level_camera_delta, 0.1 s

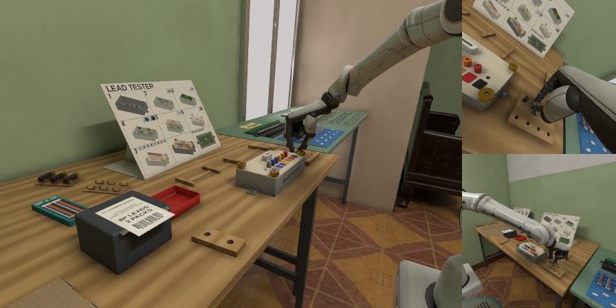R 246 278 942, -6 100 4, -83 -7 55, 0, tips 22 52 177, 23 81 178, 9 62 99, -14 58 88, -30 57 79. Base. Camera 317, 1 31 95, 100 -2 0

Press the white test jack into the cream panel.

R499499500t501511497i502490497m500500496r500501496l500500497 B500500500
